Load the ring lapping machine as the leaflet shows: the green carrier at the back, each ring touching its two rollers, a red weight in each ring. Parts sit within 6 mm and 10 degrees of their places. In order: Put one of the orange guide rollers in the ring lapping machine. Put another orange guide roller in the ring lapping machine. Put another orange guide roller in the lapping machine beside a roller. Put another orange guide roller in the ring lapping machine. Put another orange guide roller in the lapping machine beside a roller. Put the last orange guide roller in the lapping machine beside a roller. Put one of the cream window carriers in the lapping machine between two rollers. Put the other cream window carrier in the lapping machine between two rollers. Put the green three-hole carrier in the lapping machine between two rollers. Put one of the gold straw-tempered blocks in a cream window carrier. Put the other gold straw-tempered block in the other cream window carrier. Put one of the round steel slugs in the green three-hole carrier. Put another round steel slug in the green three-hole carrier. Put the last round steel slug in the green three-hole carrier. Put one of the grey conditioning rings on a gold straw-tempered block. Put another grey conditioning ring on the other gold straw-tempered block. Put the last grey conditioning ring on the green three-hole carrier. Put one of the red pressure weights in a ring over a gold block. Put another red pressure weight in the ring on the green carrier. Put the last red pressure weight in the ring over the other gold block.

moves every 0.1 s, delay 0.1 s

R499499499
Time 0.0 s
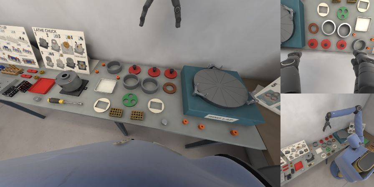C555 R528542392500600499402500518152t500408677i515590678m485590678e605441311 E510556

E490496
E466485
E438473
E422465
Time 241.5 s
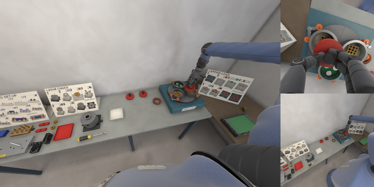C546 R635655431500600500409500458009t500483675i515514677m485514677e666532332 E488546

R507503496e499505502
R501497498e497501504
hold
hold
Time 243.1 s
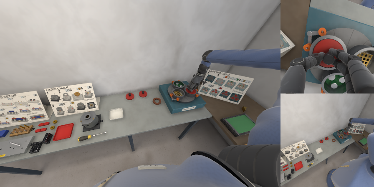C546 R640668430500600500409500459008t500483675i515514677m485514677e667537333 E488546

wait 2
R500501498t500509496i500493497m500493497
R500500498t500499500i500499500m500499500
Rt500498500i500501500m500501500
Rt500497500i500503500m500503500
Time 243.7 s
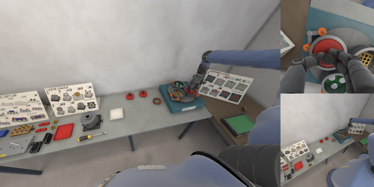C546 R640668430500600500409500459010t500482675i515514677m485514677e667537333 E488546

Rt500496500i500505500m500505500
Rt500491501i500512501m500512501
Rt500486501i500516501m500516501
R499499498t500485502i500516502m500516502
Rt500488501i500513501m500513501
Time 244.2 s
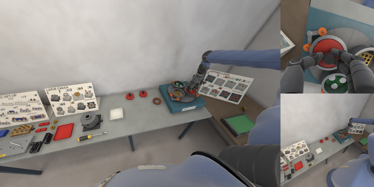C546 R640668430500600500409500459025t500475675i515522677m485522677e667537333 E488546

Rt500492501i500509501m500509501
Rt500500501i500501500m500501500
Rt500512498i500491499m500491499
R499499498t500516497i500488498m500487498
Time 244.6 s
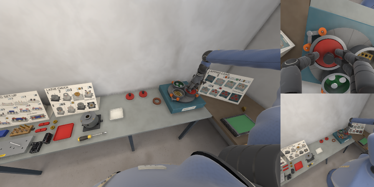C546 R640668430500600500409500459047t500464676i515533677m485533678e667537333 E488546

R499493498500500499500t500510498i500493499m500493499
R499484498t500495501i500505501m500505501
R499474498t500487503i500512502m500512502
R497470498t500487502i500511501m500511501e499490500
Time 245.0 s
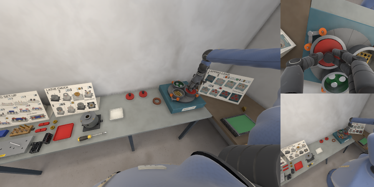C546 R640665430501600500409501459028t500475675i515525677m485525677e667536332 E488546

R486477500
R474487504t500497500
R460496506
R450501508
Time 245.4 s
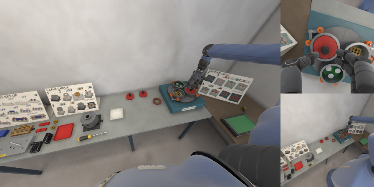C546 R635656431501600500409501459051t500463677i515536678m485536678e666533333 E488546

R446505508e474500529
R446507508e473499528
R446507507
R446508507
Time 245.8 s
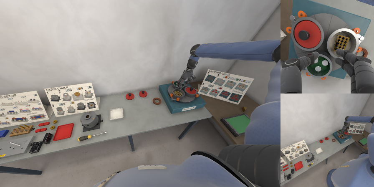C546 R612658435501600500409501459051t500463677i515536678m485536678e656531344 E488546

R447509508500501501500
R446511508e466507529
R446511508e465507528
R446510508e465508526
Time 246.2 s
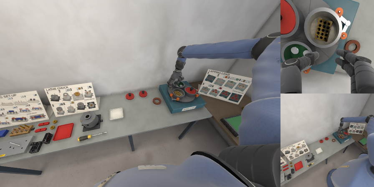C546 R589663439501600499408500460051t500463677i515536678m485536678e643533356 E488546

R447512507e464512525
R447512508e463513524
R447512508e461511523
R447513508
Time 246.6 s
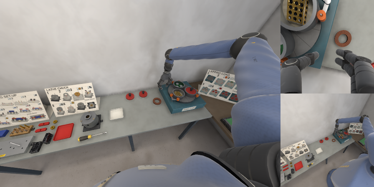C546 R566670443501600499408500460051t500463677i515536678m485536678e628537367 E488546

R447514507
R447514507
R448515507
R448515508e453515517
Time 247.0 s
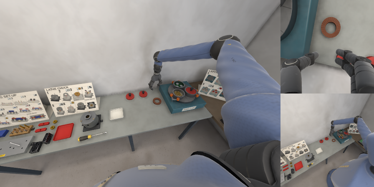C546 R543676447501600499408500460051t500463677i515536678m485536678e609542376 E488546

R450516507e452514515
R453517507
R463515505
R475512503
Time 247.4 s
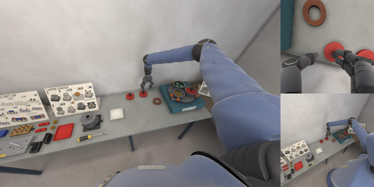C546 R521685451501600499408500460051t500463677i515536678m485536678e589549382 E488546

R488505501
R497501498
hold
hold
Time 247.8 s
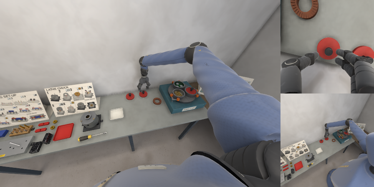C546 R515688452501600500408500460051t500463677i515536678m485536678e583552383 E488546

R498508498t500504500i500496500m500496500
R497519497t500505500m500495500
R497523498t500505500i500496500
R498521499t500501500i500500501m500500501
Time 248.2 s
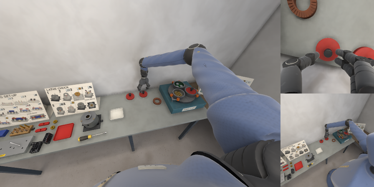C546 R514693452501600500408500460046t500465677i515534678m485534678e582555384 E488546

R499517498t500505498i500496499m500496499
R501511499t500502500i500497500m500498500
Rt500506499i500496499m500495499
R499500498t500510497i500492498m500492498
